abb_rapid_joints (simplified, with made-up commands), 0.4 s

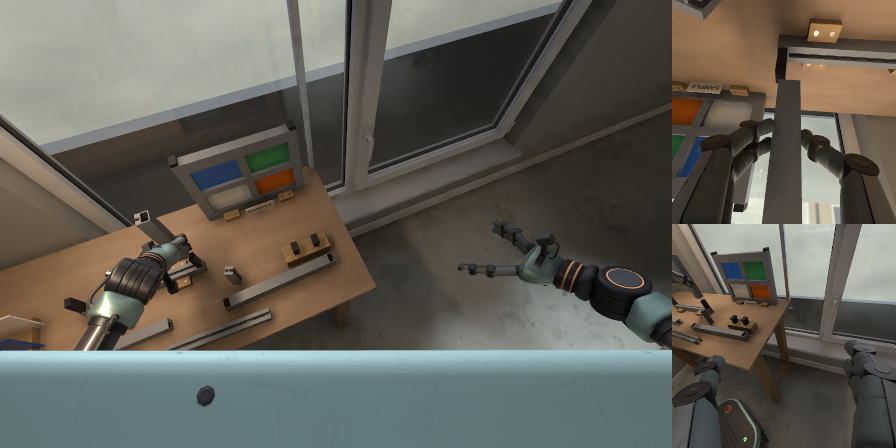R joints -37 61 102 137 -30 -7, 405 -332 1061, 60 65 -48, 71 -70 -7, 126, tips 0 -75 146, 12 74 147, -12 74 147. L joints -24 30 110 -1 -48 -44, 441 415 989, 64 24 -73, -39 92 -3, 23, tips 0 23 145, 12 -17 146, -12 -17 146. Torso joints 940. Base. Head 0 61. Camera 117 -1 1684, 49 0 -87, 0 -100 0
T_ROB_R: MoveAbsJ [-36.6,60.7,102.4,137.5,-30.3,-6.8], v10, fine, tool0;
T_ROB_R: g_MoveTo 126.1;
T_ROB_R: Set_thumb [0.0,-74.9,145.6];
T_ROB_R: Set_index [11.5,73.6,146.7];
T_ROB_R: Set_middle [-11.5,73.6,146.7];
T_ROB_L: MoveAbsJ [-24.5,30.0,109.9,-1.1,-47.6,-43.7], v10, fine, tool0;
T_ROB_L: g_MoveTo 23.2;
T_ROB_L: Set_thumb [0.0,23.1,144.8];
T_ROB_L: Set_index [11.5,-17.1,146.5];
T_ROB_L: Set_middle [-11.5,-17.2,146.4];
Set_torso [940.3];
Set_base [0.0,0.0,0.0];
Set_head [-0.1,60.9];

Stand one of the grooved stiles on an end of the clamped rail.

T_ROB_R: MoveAbsJ [-36.7,60.7,102.6,137.5,-30.2,-6.9], v10, fine, tool0;
T_ROB_L: MoveAbsJ [-24.2,27.0,109.9,-3.4,-47.9,-45.9], v30, fine, tool0;
T_ROB_L: g_MoveTo 8.5;
T_ROB_L: Set_thumb [0.0,-11.0,127.8];
T_ROB_L: Set_index [11.5,9.3,133.5];
T_ROB_L: Set_middle [-11.5,12.7,131.4];
